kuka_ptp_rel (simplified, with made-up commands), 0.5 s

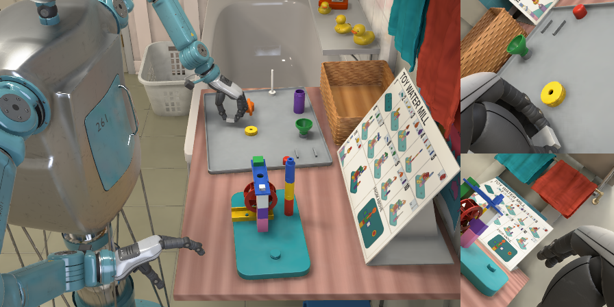R joints 46 74 -118 130 -79 -59 125, 310 -205 98, 60 30 -74, 66 34 67, 96, tips 15 -12 123, 21 106 124, 4 106 125. L joints 29 97 -80 118 -7 -22 99, 300 461 39, 0 0 -100, -100 -2 0, 19, tips 15 -28 124, 21 -62 126, 4 -63 125. Torso joints 397. Base. Camera 578 -925 930, -16 79 -59, 98 18 -4

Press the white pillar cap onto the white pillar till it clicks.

R: PTP_REL {A1 0.02, A2 -0.03, A3 0.02, A4 0.02, A5 0.08, A6 0.01, A7 -0.07}
L: PTP_REL {A1 1.20, A2 -5.02, A3 16.49, A4 18.87, A5 25.78, A6 -27.54, A7 -17.08}
L: GRIP(4.7)
